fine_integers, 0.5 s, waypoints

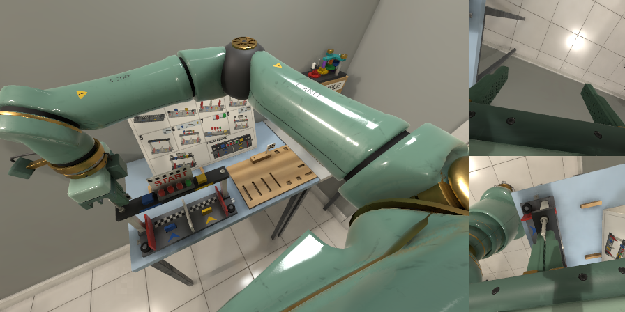R 448 49 187, 0 0 -100, 99 -17 0, 1. L 474 338 248, 0 0 -100, 0 100 0, 110. Base. Camera 155 -46 531, 54 -39 -74, -58 -81 0
44776,4921,18667,-24001,-20236,-5,80,47434,33804,24847,3,-31407,-1,11000,0,0,0

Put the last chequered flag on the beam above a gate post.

44767,4940,19243,-24000,-20234,5,1580,47463,33804,24845,2,-31410,-2,11000,1,1,1
